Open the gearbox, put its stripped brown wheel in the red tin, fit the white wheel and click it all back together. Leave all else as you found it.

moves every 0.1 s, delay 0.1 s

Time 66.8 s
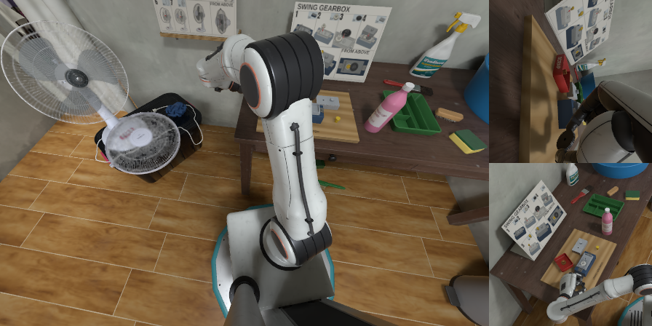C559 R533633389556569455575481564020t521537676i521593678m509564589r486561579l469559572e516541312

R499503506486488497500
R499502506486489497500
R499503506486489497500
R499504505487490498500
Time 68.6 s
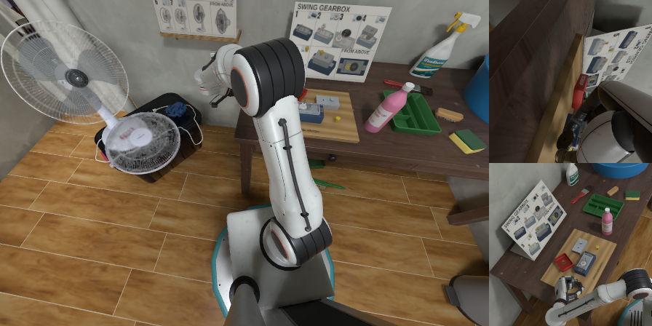C559 R533637394573550453555500584020t521537676i521593678m509564589r486561579l469559572e512546318

R500502500
R499502500
R499501500
hold
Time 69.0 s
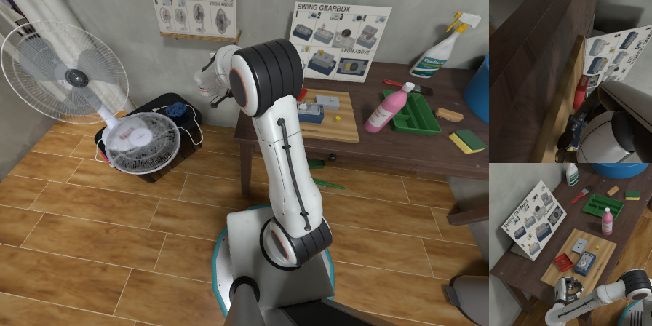C559 R532638394573550453555500584020t521537676i521593678m509564589r486561579l469559572e511546318

hold
hold
hold
R501499499502500504500
R502497499506500509500
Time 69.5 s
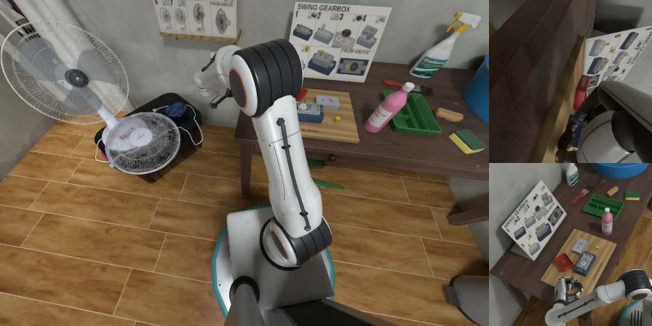C559 R532638394572550453555500584020t521537676i521593678m509564589r486561579l469559572e512546318

R503495498509501513500
R503495497510501515500
R503495497510500515500
R504495497511500514500
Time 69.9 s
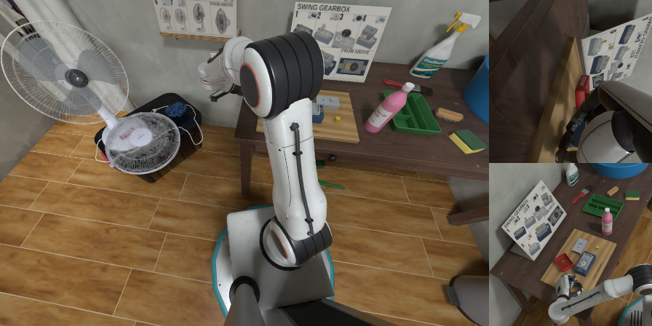C559 R532638394563566458555500583020t521538676i521593678m509564589r486561579l469559572e517540311

R504496497511500514500
R503496497510500515500
R504496497510500514500
R505496497510500514500
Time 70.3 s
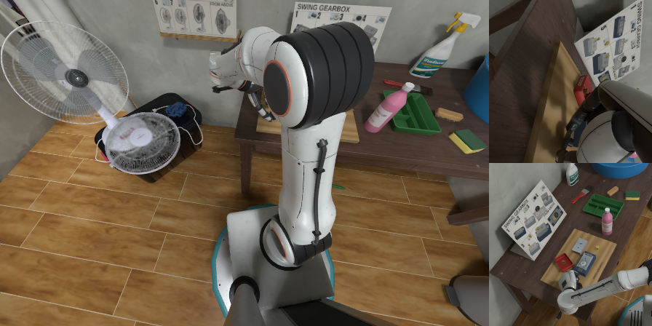C559 R532637394547583470555499583020t521538676i521593678m509564589r486561579l469559572e524534299

R504496497510500515500
R504497497510500514500
R504497497510500514500
R504498497510500514500
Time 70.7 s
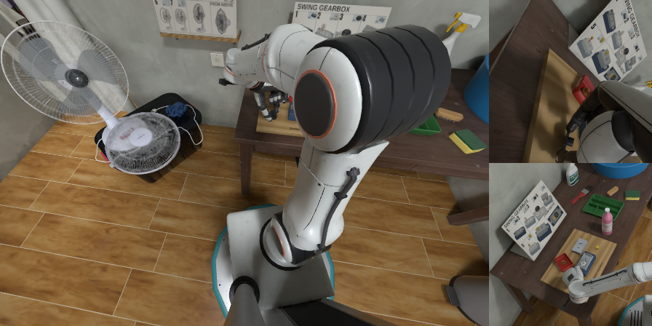C559 R533637394528594483556499583020t521537676i521593678m509564589r486561579l469559572e531529287

R504498497510500514500
R504499497510500514500
R505499497510500514500
R505500496510500514500
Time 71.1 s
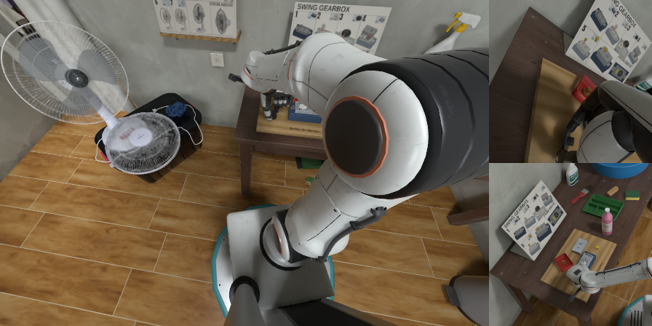C559 R533637394507600497556498583020t521538676i521593678m509564589r486561579l469559572e535528275

R504500496510500514500
R504500496510500514500
R504500497508501511500
hold
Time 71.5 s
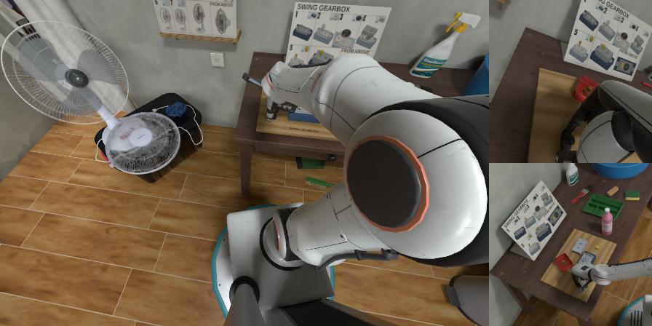C559 R533637393486598512556498583020t521538676i521593678m509564589r486561579l469559572e537528264

R501500500501500501500
R500500500
hold
R500495500
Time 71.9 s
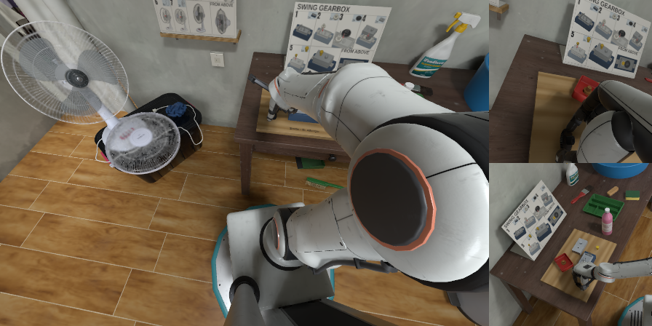C559 R534637393481597516557498582020t521538676i521593678m509564589r486561579l469559572e537528262

R500487500499499498500
R501479501498497495500
R502473502496495490500
R504471502495493487500
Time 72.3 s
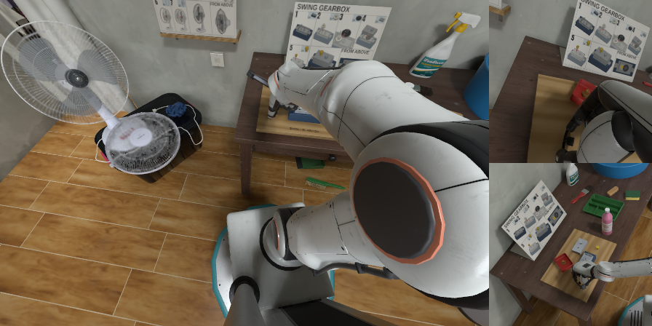C559 R534632393484598514555497584020t521538676i521593678m509564589r486561579l469559572e537528260

R506471502494492486500
R510473502494492486500
R512476503495493486500
R516478503495493486500
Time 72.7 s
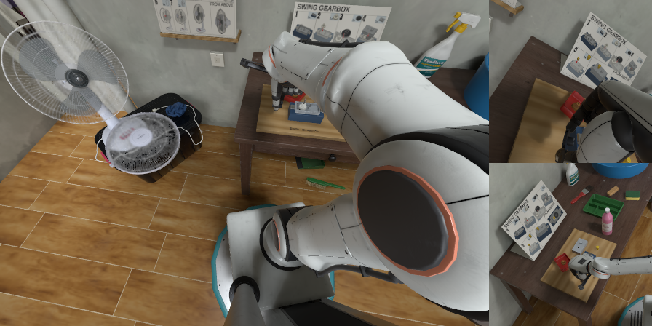C559 R538620394503600506544493589020t521538676i521593678m509564589r486561579l469559572e538528260

R519481502494492486500
R521484502494492486500
R523488502495493486500
R524493502495493486500
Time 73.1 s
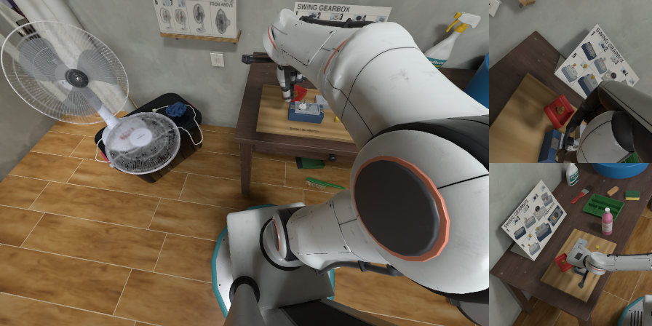C559 R546611394524597499532493595020t521538676i521593678m509564589r486561579l469559572e537528262

R526497502495492485500
R526500501495493486500
R526504501496493486500
R524509501497494490500
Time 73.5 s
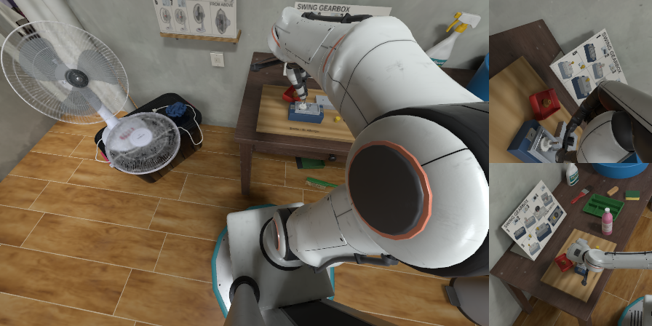C559 R559609395544590496520495598020t521538676i521593678m509564589r486561579l469559572e537528264

R523514500
R518514500500500498500
R511513499
R504512499501500500500
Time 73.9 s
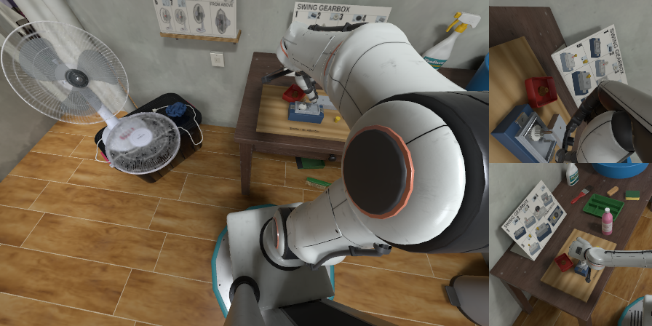C559 R569614396552585495515497599020t521538676i521593678m509564589r486561579l469559572e536528266

R502512500
R501509500
hold
hold
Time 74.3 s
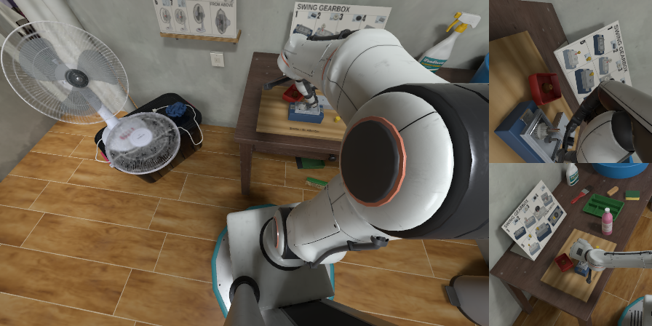C559 R570619396552585496515496599020t521538676i521593678m509564589r486561579l469559572e536528268

hold
hold
R498502500499500493500
R496503500498500486500
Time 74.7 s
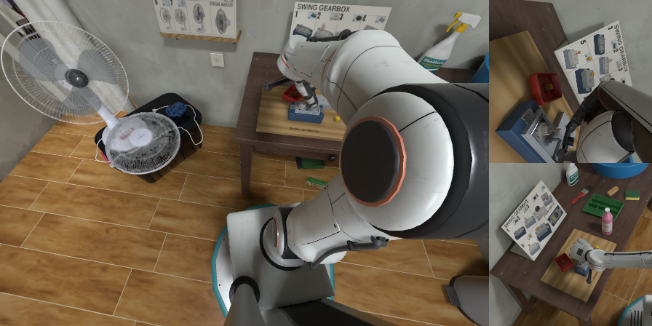C559 R570619396553584496515496599020t521538676i521593678m509564589r486561579l469559572e536528268

R494504501497500483500
R494504501497500483500
R495506500497500484500
R496505500498500486500
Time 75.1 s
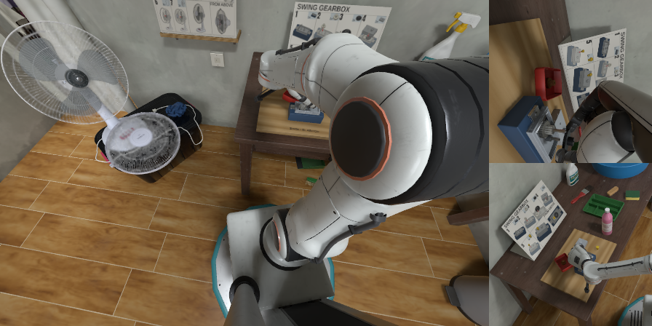C559 R569620396572569493514496599020t521538676i521593678m509564589r486561579l469559572e536528274

R497503500499500491500
R498502500499500495500
R500501499
hold
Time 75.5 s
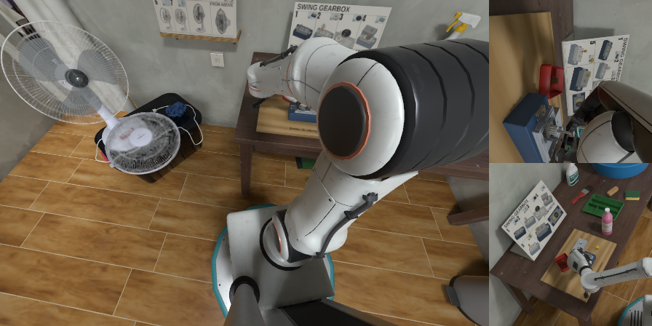C559 R568621396580560492513496599020t521538676i521593678m509564589r486561579l469559572e534528280

hold
R500500499
R501502499
R501504499
R501504499
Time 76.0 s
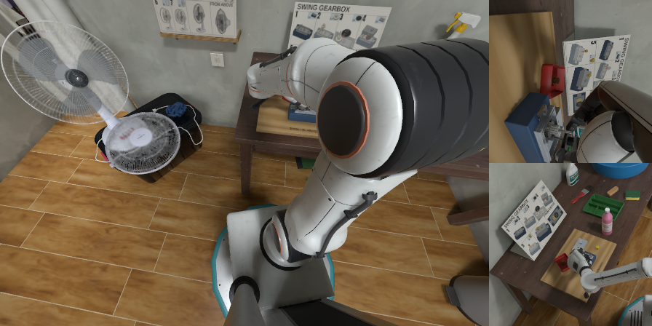C559 R568622395580560491513497599020t521538676i521593678m509564589r486561579l469559572e534528280

R500503499
R500503499
R500503499
R500503500
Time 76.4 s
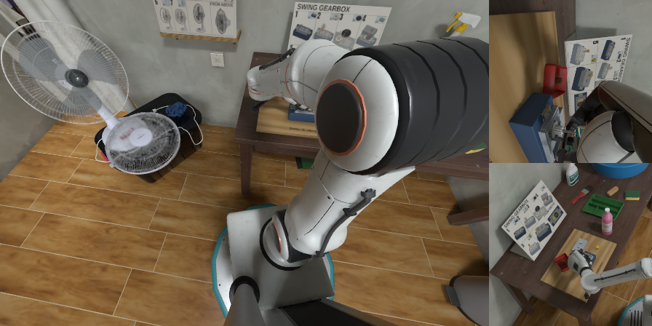C559 R568624395580560491513497599020t521538676i521593678m509564589r486561579l469559572e534528281

R500503500
R501503499
R501503499
hold
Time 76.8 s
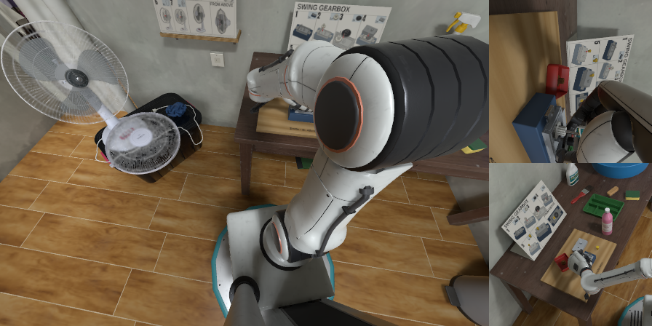C559 R568625395580559491513497599020t521538676i521594678m509564589r486561579l469559572e534529282

hold
hold
Rt500504499i501496499
R500500500t500499500i500499500
Ri500501500
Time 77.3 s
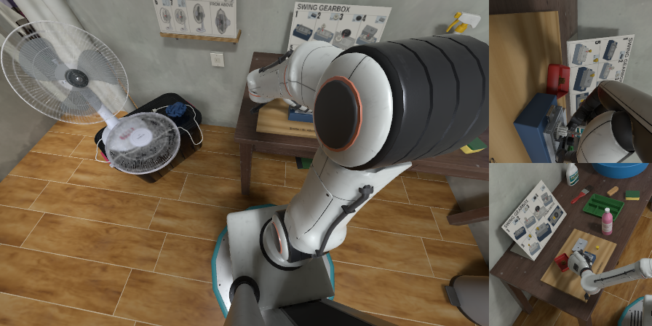C559 R568626395580560491513497599021t521537676i521594678m509564589r486561579l469559572e534529282

Rt500499500i500502500
Rt500498500i500503500
Rt500497500i500503500
Rt500492500i500509500m500498506r500497504l501498503
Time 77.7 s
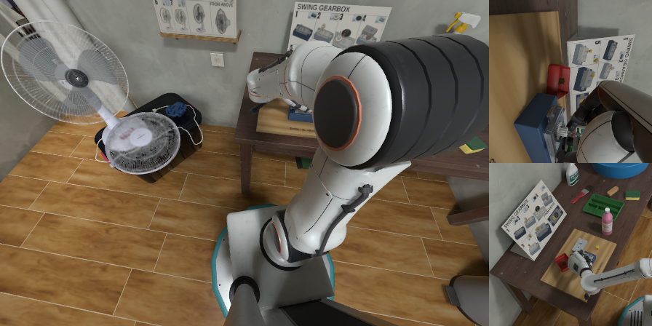C559 R568626395580560491513497599024t521535676i521597678m509564589r486561579l469559572e534529283

R500498499t500487500i500513500m500497510r500496505l501496505
R501490500t500483500i500517500m500497511r500499507l501497508
R503481501501500501500t501482500i500517500m499500509r500499505l500500505
R507475503501501508500t501489500i500512500m499501506l501500503
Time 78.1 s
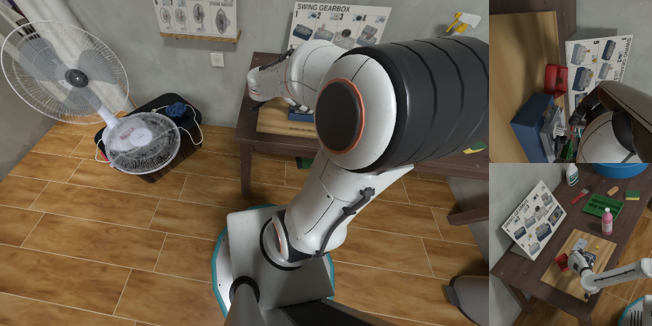C559 R568623396580560492513496599046t521519676i521613678m509561600r486558586l469556579e534529282

R512472505501501514500m500501504r500500503l501500502
R517473508502500518500r500500503l500500502
R520477509502499519500m500500501r500500503l500500503
R523480512502500519500r500500503
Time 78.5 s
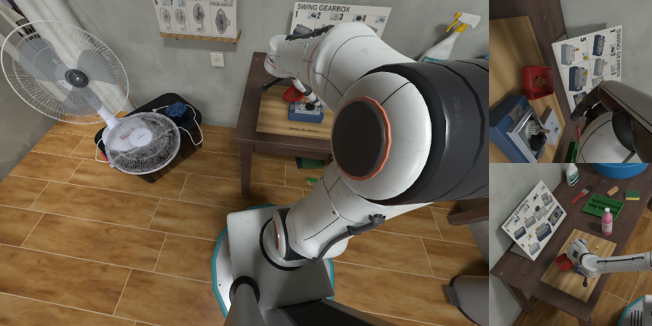C559 R573613399565575492514498599059t522511676i521622678m509562605r486558590l469556582e536528274

R524485514503500518500r500500503l501500502
R526492515503500518500
R528497514503500519500
R527502514503500518500
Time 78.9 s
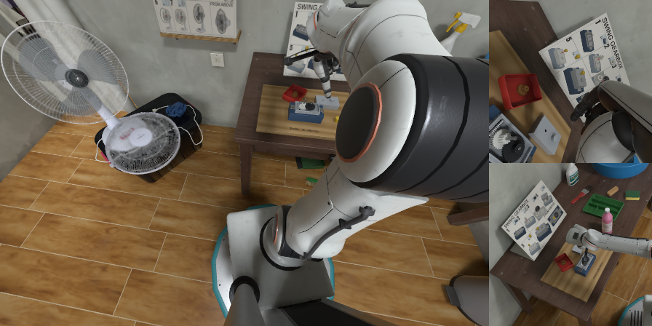C559 R582609405542591494515500599059t522511676i521622678m509562605r486558593l470556584e537528275

R526507514503500518500
R524514512503500518500
R521519510503500518500
R516523508503500517500
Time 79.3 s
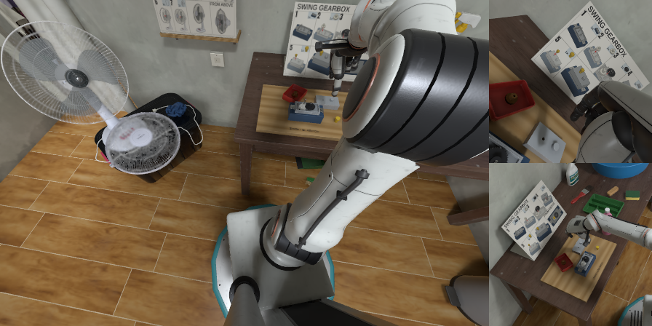C559 R592613411516599497514501599059t522511676i521622678m509562605r486558593l470556585e542529284

R513527506503501514500
R507526503502501508500
R501521500
R499512499
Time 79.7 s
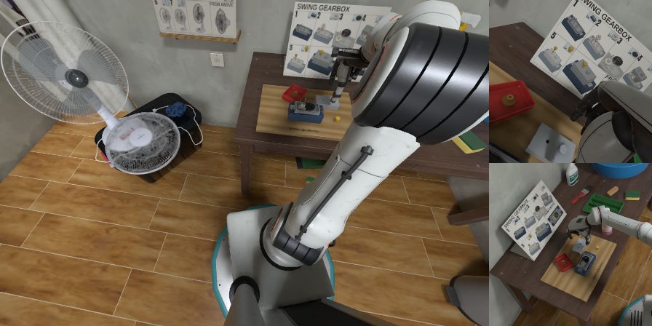C559 R596624414500600500515500599059t522511676i521622678m509562605r486558593l470556585e548532293

R499504498
hold
R499500499
hold
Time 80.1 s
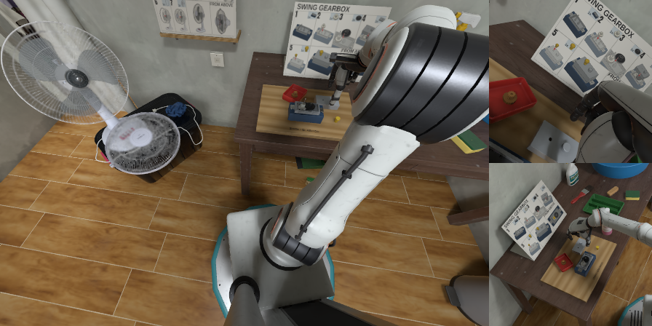C559 R596626414500600500515500599059t522511676i521622678m509562605r486558593l470556585e549532293

hold
R499499499
hold
R499499499
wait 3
Rt500497501i502504501m500500506
Rt500489501i505512501m499502529
Rt500480500i508521500m498531559
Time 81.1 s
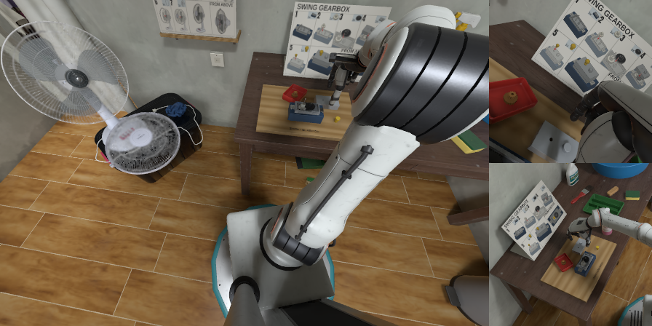C559 R595626414500600500515500599061t522510677i522623678m509561607r486558593l470556585e549532293

Rt500478498i509520498m500577562
Rt500485498i508513498m501573539
Rm502553511
Rm501522500
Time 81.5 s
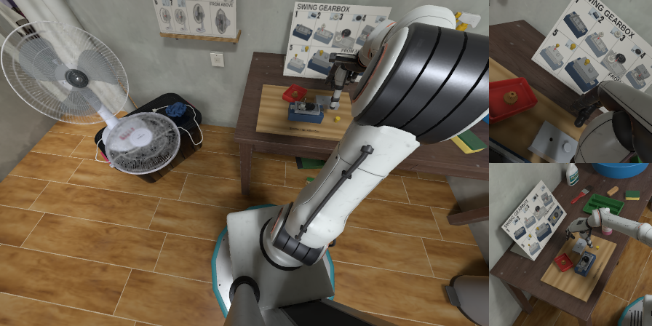C559 R595626414500600500515500599129t521486676i532645678m508627678r486558593l470556585e549532293

hold
hold
hold
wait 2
R499501500t500506501i500495501m500498500
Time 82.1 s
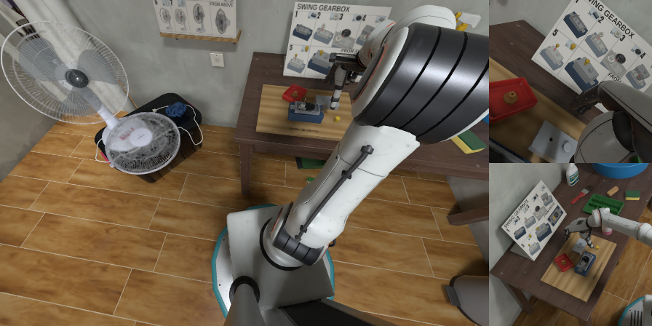C559 R595626414500600500515500599136t521484675i534649677m509649678r486558593l470556585e549532293

R499502499t500512501i500489501m500492500
R500504499t500515501i500486501m500488500
R500505499500499500500t500513500i500488500m500488500
R500506499t500512500i500489500m500488500
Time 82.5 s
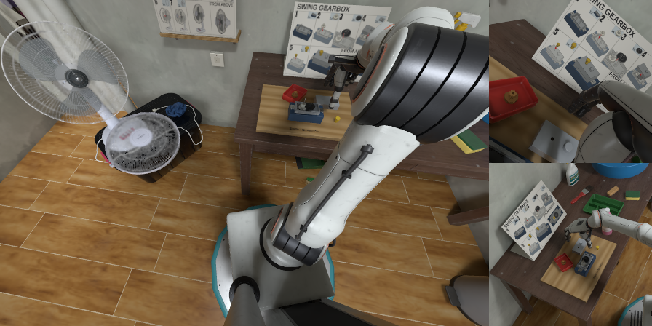C559 R595627414500600500515500599117t522499677i534635678m509639678r486558593l470556585e549532293

R500506499t500513500i500489500m500488500
R500506499t500514500i500489500m500488500
R500506499t500512500i500489500m500488500
R500506499t500503500i500491500m500488500
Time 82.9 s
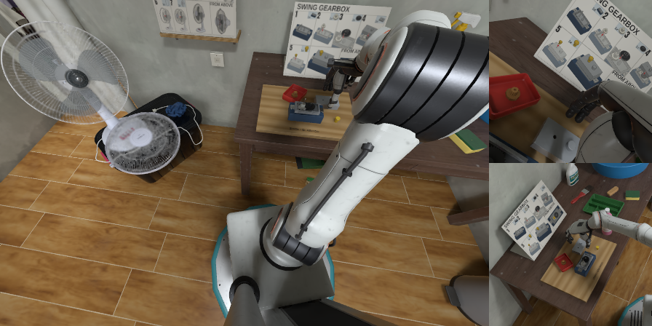C559 R595630414500600500514500599086t522515677i534621678m508624678r486558593l470556585e549532294

R499506499t500502500i500495500m500495500
R499506499t500502500i500497500m500495500
R500505500m500499500r500500499l500500499
R500504500t500501500m500498500r500499500l500499500
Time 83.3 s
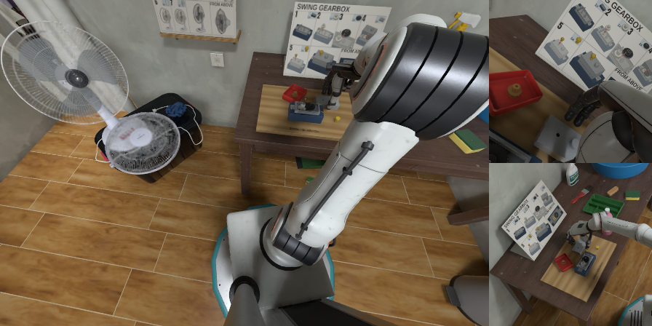C559 R595633414500600500514500599074t522519677i534613678m508615678r486558593l470556584e550532295

R500504499t500502500i500499500m500499500
R500503499t499500500i500500499l500500501
R500502499
R499501499t500499500i500501500
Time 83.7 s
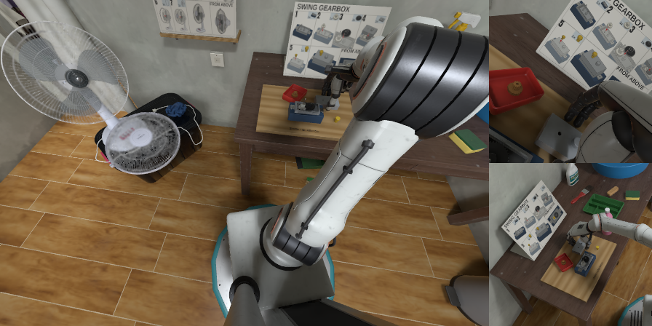C559 R595635414500600500514500599072t521520677i534612678m508613678r486557593l470555585e550533296

R499502499
R500502500
R500502500
hold
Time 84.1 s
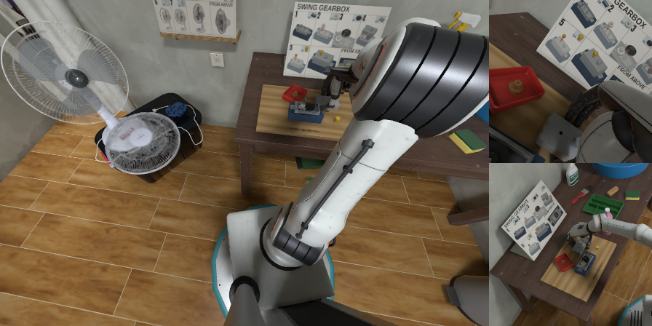C559 R595636414500600500514500599073t521520677i534613678m508613678r486557593l469556585e550533296

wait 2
Rt500505500i500495500m501495500
R500499499
Rt500505500i500495500m500495500
Rt500504500i500495500m500495500
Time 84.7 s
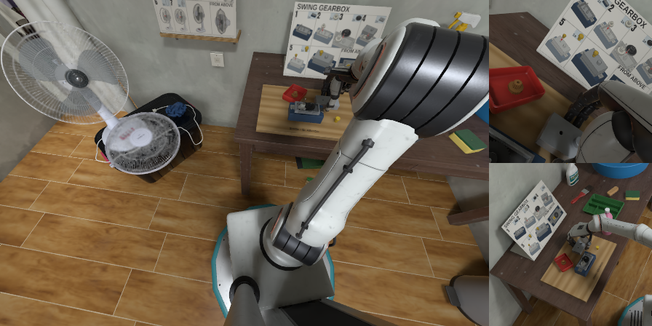C559 R595637414500600500514500599066t521523677i534610678m509610678r486557593l469556585e551533296

Rt500504500i500495500m500495500
Rt500504500i500495500m500495500
Rt500504500i500495500m500495500
Rt500501500i500499500m500499500
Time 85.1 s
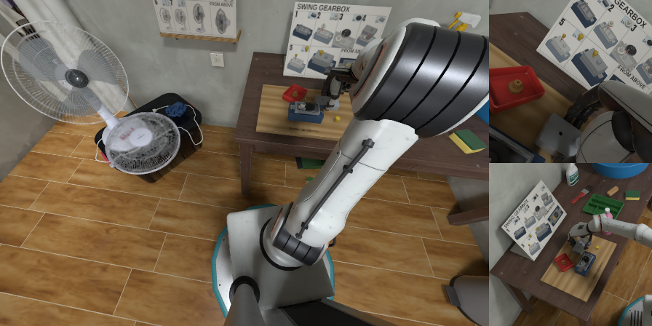C559 R595636414500600500514500599056t522527677i534604678m509604678r486557593l469556585e551533296

Rt501515498i499493499m500493498r500501498l501500498
Rt502531493i498486497m499487495r500500496l501501496
R500498499t503542488i498480495m499481493r500500496
R500491499t503540488r500500496l501501496
R499481499t504541488i498478495m499479494r500500496l501501496
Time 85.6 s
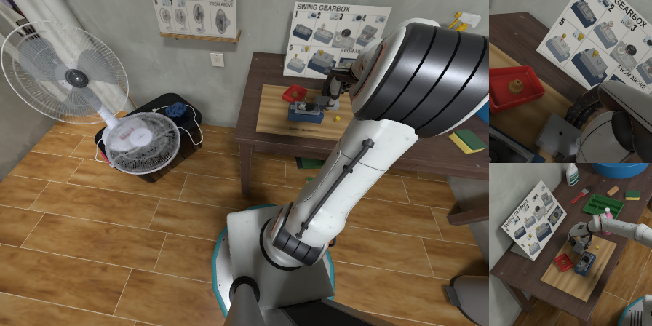C559 R595636414500600500514500599052t521529677i533603678m509603678r486557590l470556582e550533296

R497468497m499479493r500500496
R493458495r499501496l500501497
R487456491r499501496l500500497
R481459487r500501496l500501497
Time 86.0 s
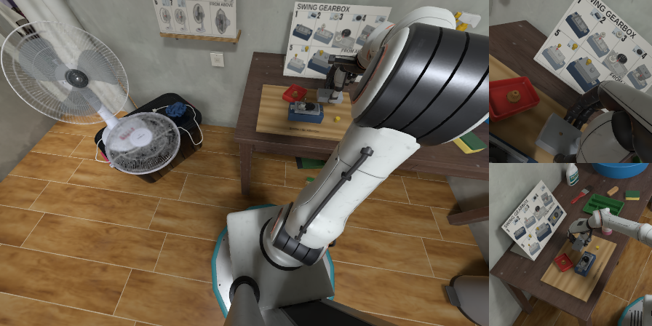C559 R594624413500600500514500599051t521530677i534602678m509602678r486557585l470557577e548531291

R473466482500501500500
R466474478r500502498l500501497
R462485476
R461494475
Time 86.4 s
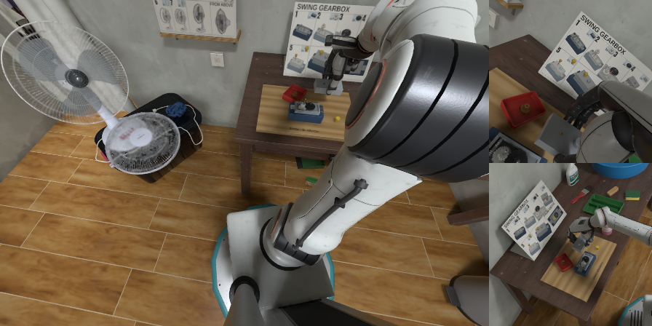C559 R583609405500600501515499599051t521530677i534602678m509602678r486558581l469559574e540528279

R466505478r499502498l500501499
R475513483
R485521490
R495523497
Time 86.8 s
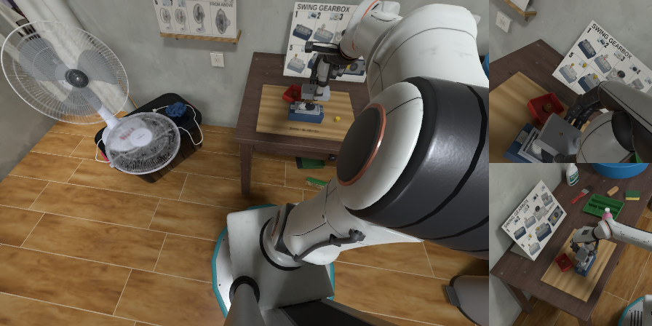C559 R569611396501600501515499599051t521530677i534602678m509602678r486561579l469560572e535528266

R500516500
hold
hold
R500499499
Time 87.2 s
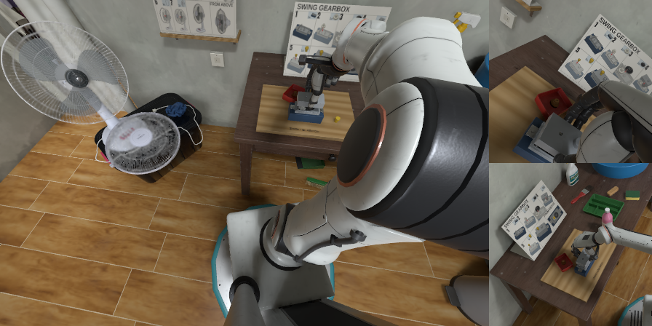C559 R567617395500600500515500599051t521530677i534602678m509602678r486561579l469560572e535528267

hold
R500501500
R500502501500499500500
R500502500
R501502500
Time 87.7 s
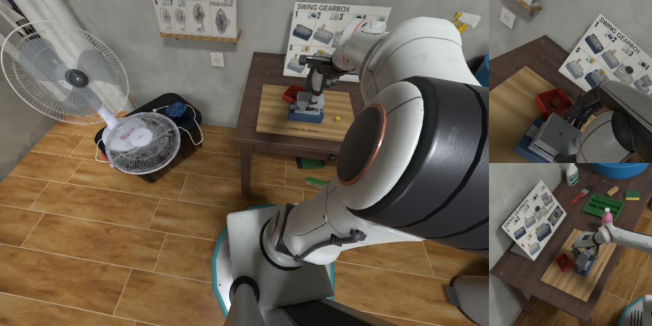C559 R567618396500600500514500599051t521530677i534602678m509602678r486561579l469560572e535528267

R500504500
R500505500
R500505500
R500505499
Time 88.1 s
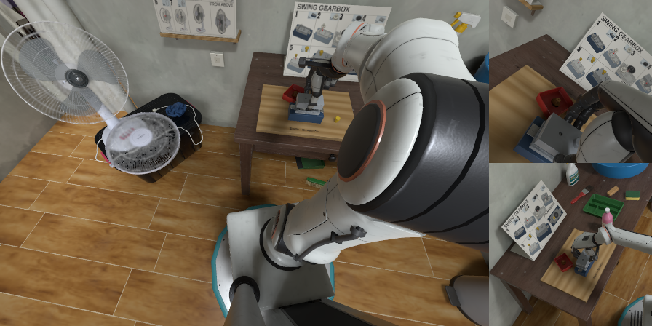C559 R567619396500600500514500599051t521530677i534602678m509602678r486561579l469560572e536528268

R500505499
R500504499
R500502500
hold
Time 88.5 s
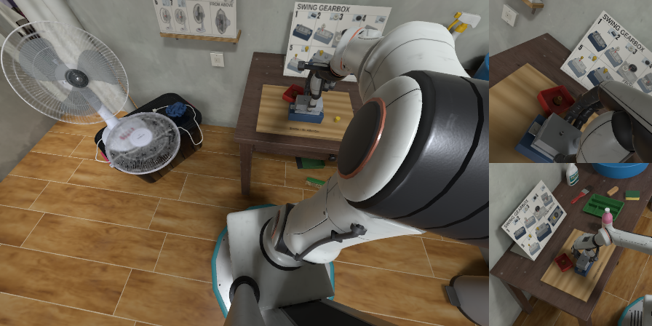C559 R568622396500600500514500599051t521530677i534602678m509602678r486561579l469560572e536528269

hold
hold
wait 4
R501503500
R501507500
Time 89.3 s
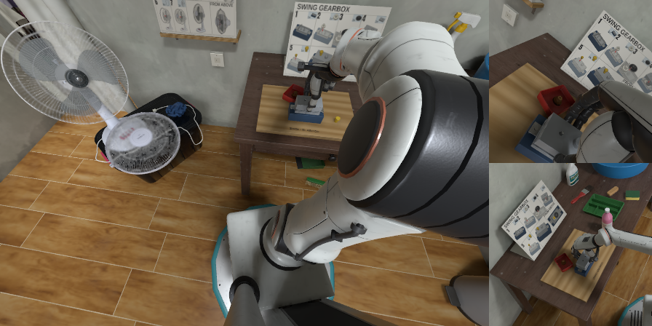C559 R568622396500600500514500599051t521530677i534602678m509602678r486561579l469560572e536528269

R500508499
R500508499
R500511499
R500514499
